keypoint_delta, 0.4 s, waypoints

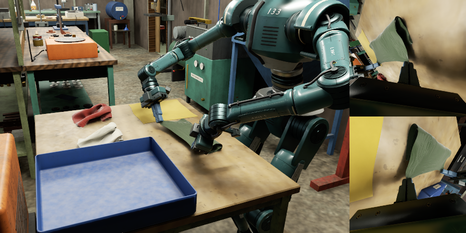R -54 480 1170, 28 74 -61, 71 -59 -39, 2. L 76 479 941, -26 74 61, -23 57 -79, 1. Base. Camera 518, 1 37 93, 100 -2 0

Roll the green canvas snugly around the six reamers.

R501501501502499498495504501 L501501500501497503498502496 B500500500
